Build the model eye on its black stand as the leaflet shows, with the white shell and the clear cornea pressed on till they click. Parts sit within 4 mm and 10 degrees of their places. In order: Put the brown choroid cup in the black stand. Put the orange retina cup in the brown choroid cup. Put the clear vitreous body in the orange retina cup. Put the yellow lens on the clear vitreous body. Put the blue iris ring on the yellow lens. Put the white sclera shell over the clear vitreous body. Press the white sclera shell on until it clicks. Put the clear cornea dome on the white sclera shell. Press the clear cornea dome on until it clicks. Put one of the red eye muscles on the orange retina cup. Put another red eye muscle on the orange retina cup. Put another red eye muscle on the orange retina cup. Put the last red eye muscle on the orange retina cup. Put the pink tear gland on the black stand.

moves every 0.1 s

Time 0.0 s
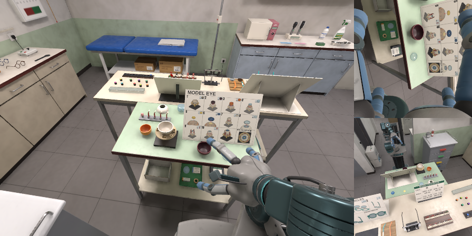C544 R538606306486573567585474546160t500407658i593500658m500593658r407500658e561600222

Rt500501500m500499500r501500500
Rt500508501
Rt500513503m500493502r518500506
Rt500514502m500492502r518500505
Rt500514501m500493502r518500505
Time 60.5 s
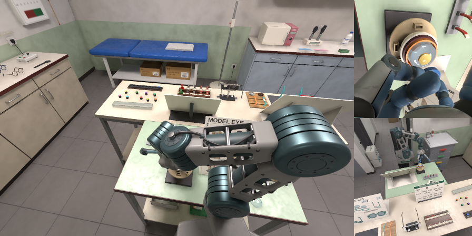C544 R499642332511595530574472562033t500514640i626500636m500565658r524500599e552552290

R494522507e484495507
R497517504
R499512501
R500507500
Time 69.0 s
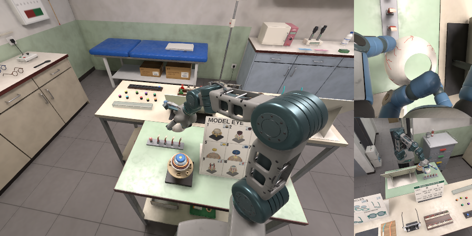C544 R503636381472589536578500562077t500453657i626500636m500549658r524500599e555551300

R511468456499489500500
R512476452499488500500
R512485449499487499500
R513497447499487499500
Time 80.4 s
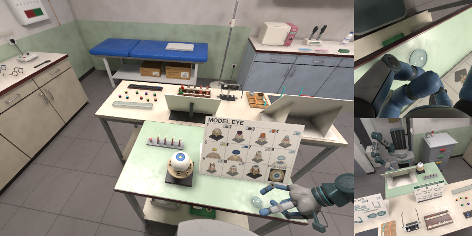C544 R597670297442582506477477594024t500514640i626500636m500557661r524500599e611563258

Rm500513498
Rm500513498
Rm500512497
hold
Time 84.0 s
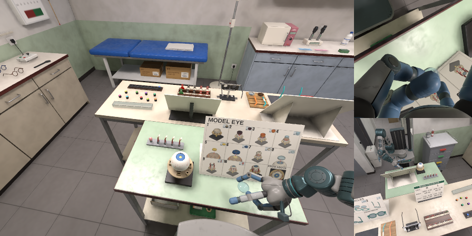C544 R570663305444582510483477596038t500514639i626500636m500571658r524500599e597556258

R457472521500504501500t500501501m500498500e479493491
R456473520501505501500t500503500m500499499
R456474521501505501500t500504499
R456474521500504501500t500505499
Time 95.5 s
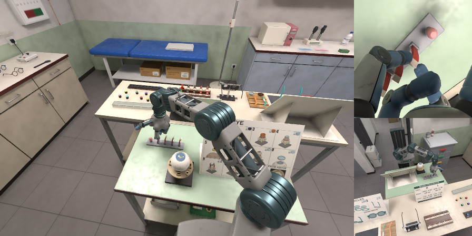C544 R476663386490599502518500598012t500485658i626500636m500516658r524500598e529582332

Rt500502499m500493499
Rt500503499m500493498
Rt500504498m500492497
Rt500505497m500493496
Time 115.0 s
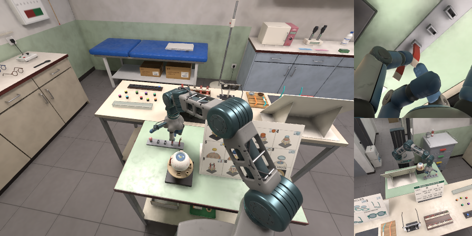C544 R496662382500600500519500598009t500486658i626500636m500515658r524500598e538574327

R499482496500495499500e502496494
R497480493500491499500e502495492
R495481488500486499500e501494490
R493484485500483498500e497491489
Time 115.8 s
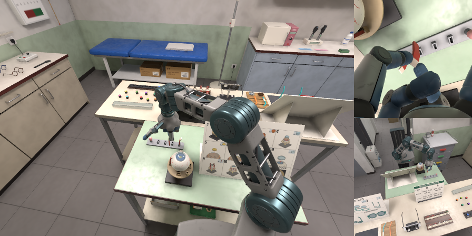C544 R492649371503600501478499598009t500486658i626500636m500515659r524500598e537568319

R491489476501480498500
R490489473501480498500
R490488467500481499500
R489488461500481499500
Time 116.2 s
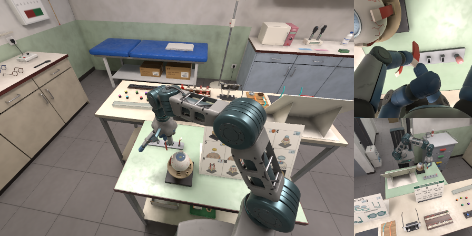C544 R488644360504600504451499587009t500486658i626500636m500515659r524500598e538564311

R492488455500480500500
R496488452500480500500
R504491457500481500500
R510494464500481500500
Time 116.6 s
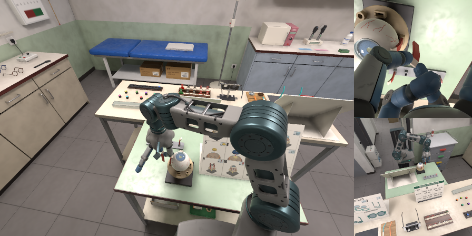C544 R486640343503600506430498571009t500486658i626500636m500515659r524500598e544558300

R515496474500480499500
R518497480500480499500
R519498485500480499500
R521499488500481499500
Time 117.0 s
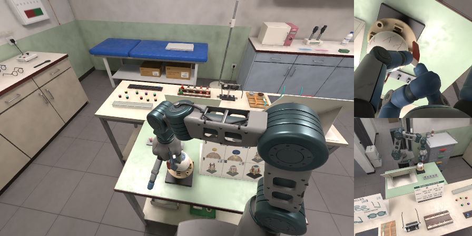C544 R493638332502600508411498545009t500486658i626500636m500515659r524500598e553554293

R521500490500481500500
R520501491500482500500
R517503494501486499500
R511505497501490499500
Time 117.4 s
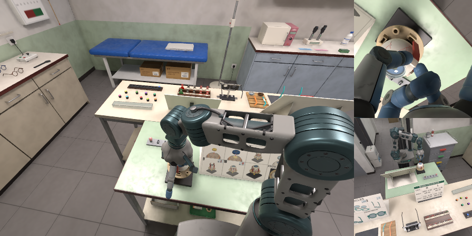C544 R501639328500600509402498521009t500486658i626500636m500515659r524500598e561552289

R505504499
R502502500499499500500
hold
hold
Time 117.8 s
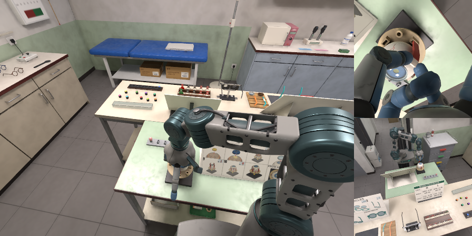C544 R503640328500600509401498516009t500486658i626500636m500515659r524500598e562552288

hold
R500502501500500501500
R500504503501500502500
R501505504501500502500
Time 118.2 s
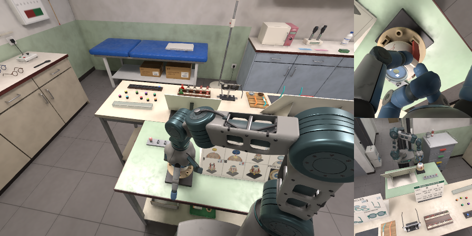C544 R503641329498600509401497517009t500486658i626500636m500515659r524500598e562552288

R501505503500500502500
R501505502500500502500
R501505502
R500505500
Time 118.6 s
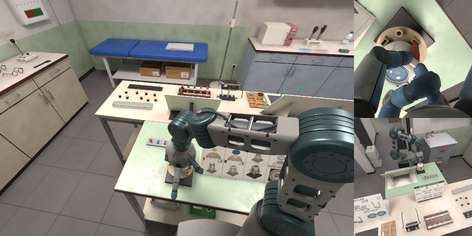C544 R503643329496599509402495517009t500486657i626500636m500515659r524500598e563552288

R500505500
R500506500
R500506500
hold
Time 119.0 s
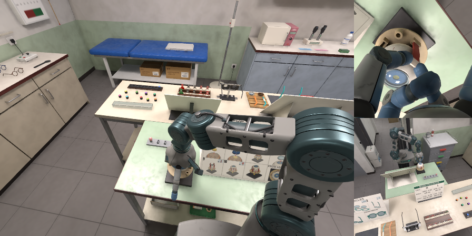C544 R503646329496599509402495517009t500486658i626500636m500515659r524500598e562552288

hold
hold
Rt500492499m500505500
Rt500493499
Rt500493499m500505500
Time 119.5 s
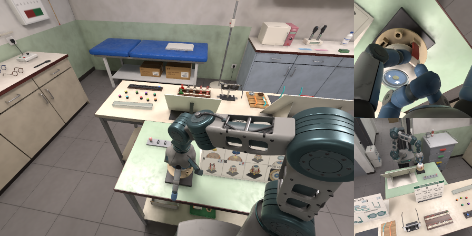C544 R503646329496599510402495517017t500481657i626500636m500518658r524500598e562552289

Rt500494501m500505500
Rt500498501
hold
Rm500501499
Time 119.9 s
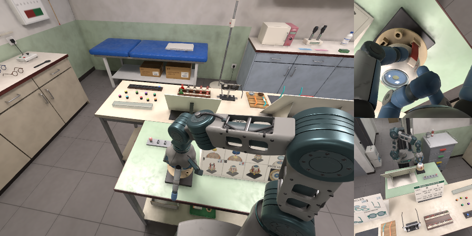C544 R503646329496599510402495517026t500477657i626500636m500522658r524500598e562552289

Rm500500499
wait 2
R500488500
R500477502500502500500
R501473509500508500500
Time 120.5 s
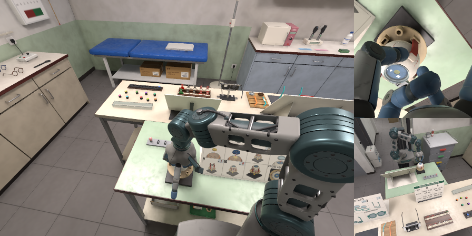C544 R503642329496599510402494517026t500477657i626500636m500522657r524500598e563552288

R501477516499514500500
R501484521499517500500
R501491521499518499500
R501496521499519499500
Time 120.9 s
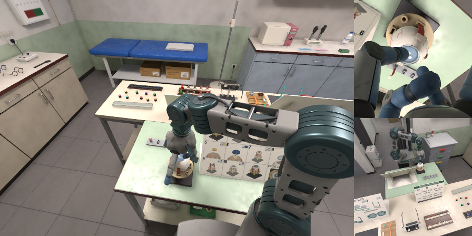C544 R503634337498600509408495539026t500477657i626500636m500522657r524500598e561552291

R501498522499520500500
R502500522499519500500
R501501522499519500500
R501503521499519500500
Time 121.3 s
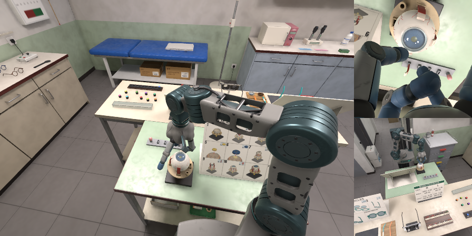C544 R504633347501600507423496564026t500477657i626500636m500522657r524500598e557554296

R502504521499519500500
R502505521499518500500e492509514
R501507522499518501500e493511515
R502509522500519501500
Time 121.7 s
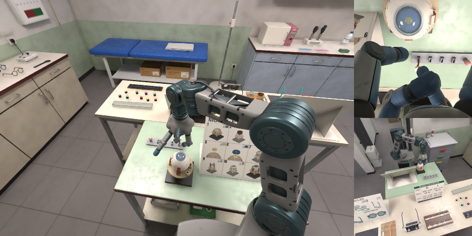C544 R505635354502600504441498580026t500477657i626500636m500522657r524500598e553557302

R502510521500519501500
R501511521499519501500
R501512522499518501500
R502514522500518501500
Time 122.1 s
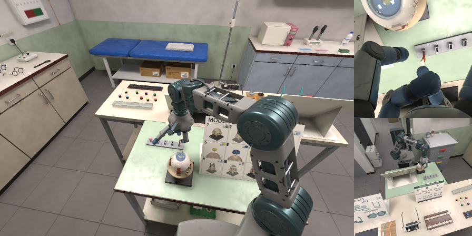C544 R505639363502600502466499594026t500477657i626500636m500522657r524500598e550561309

R502515521500519501500
R502516521500519501500
R501517521499518501500
R502518521499518501500
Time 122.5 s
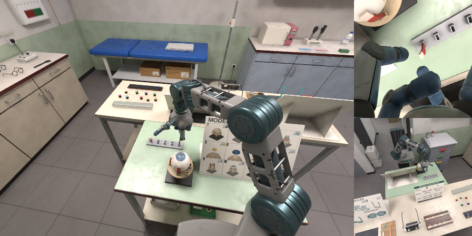C544 R506647374502600500496500600026t500477657i626500636m500522657r524500598e547565317

R502518519500517501500
R501518515501513501500
R500515509501508501500
R501509504500504501500
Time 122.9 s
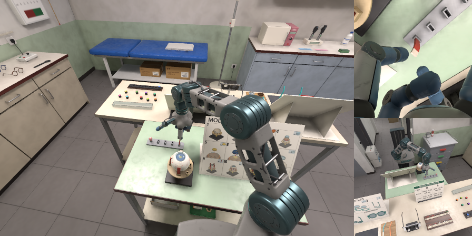C544 R507654380501600500515500599026t500477657i626500636m500522657r524500598e545569323

hold
hold
R500500500
R500502500
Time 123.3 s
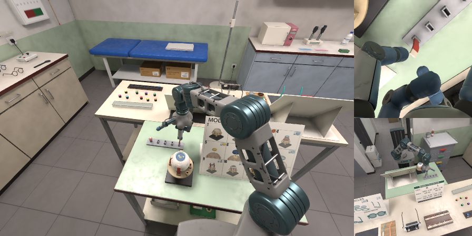C544 R507655380500600500516500599026t500477657i626500636m500522657r524500598e545569323

R500510500500501500500
R500518500500502500500
R500519500
R500515500e500508502
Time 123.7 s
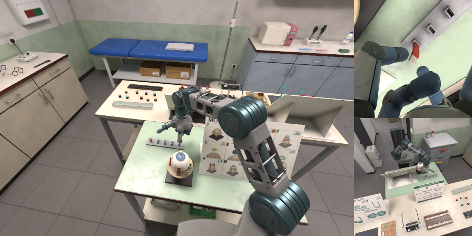C544 R507662380500600500518500598026t500477657i626500636m500522657r524500598e545571324

R500508500
hold
R500500500
hold
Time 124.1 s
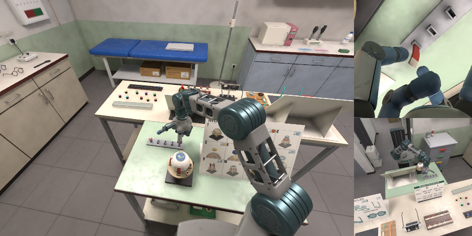C544 R507663380500600500518500598026t500477657i626500636m500522657r524500598e545573325

Rt500508500m500495500
hold
Rt500507500m500495500
Rm500495500
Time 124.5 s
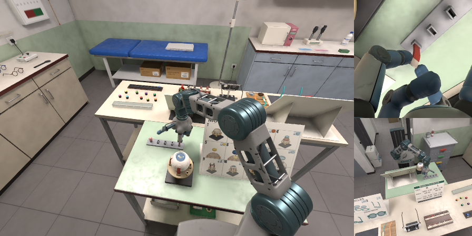C544 R507663380500600500518500598013t500485658i626500636m500517657r524500598e545573325

hold
Rm500495500
Rt500502499m500495500
Rt500503499m500494499
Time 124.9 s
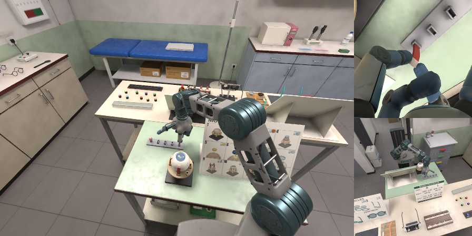C544 R507663380500600500518500598011t500485658i626500636m500515659r524500598e545572325

Rt500504498m500493498
Rt500505498m500493496
Rt500507497m500495497
hold
hold
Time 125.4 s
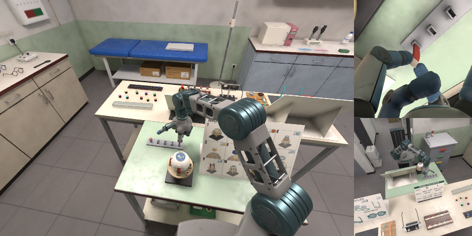C544 R507663380500600500518500598010t500487658i626500636m500515659r524500598e545572325

R500494500
R501487499500499500500
R502481496500495500500
R504480492500491499500
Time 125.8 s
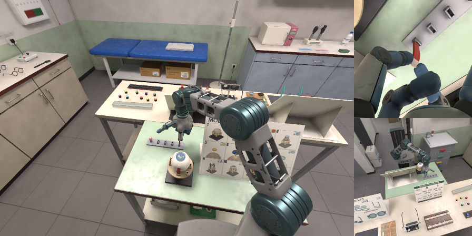C544 R507658380500600500515500599010t500487657i626500636m500516659r524500598e546571323

R505482489500486499500
R505484487500482499500
R505486485500480499500
R506488485500481499500
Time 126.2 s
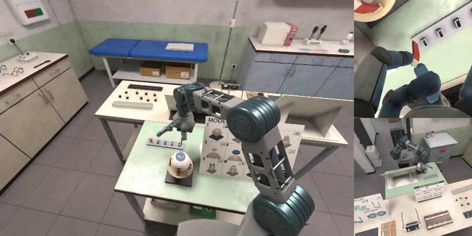C544 R509652374501600501491499600010t500487657i626500636m500516659r524500598e549566317

R505489486500481499500
R505489486500481499500
R505490486500480499500
R505490486500480499500
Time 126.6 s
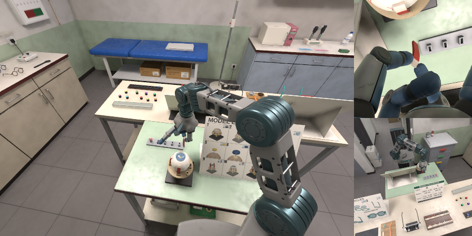C544 R512647368502600502463499593010t500487657i626500636m500516659r524500598e552562311

R505491486500481499500
R505492486500481499500
R505492487500481499500
R505492487500481499500
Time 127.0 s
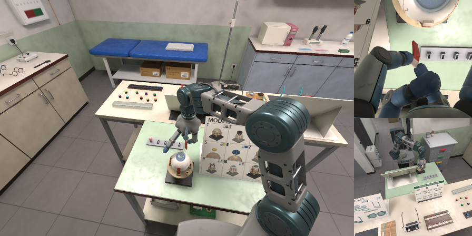C544 R514643363502600503438499579010t500487657i626500636m500516659r524500598e555559306

R505493487501481499500
R505493487501481499500
R505494488501481498500
R504495489501481498500
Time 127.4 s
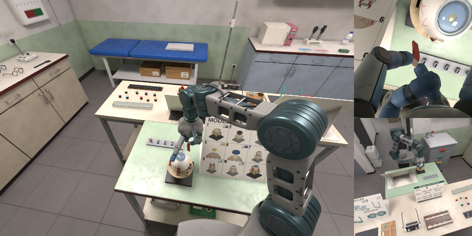C544 R515641358502600505421499561010t500487657i626500636m500516659r524500598e558556300

R504495489501481499500
R504495489502481499500
R504497490502481499500
R503497491501481499500
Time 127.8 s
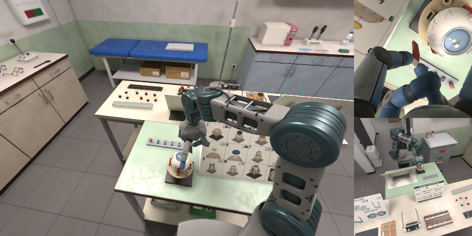C544 R517639353502600509406499533010t500487657i626500636m500516659r524500598e561554295

R503497491501481500500
R503498491501480500500
R503499492502480500500
R502499493501481500500
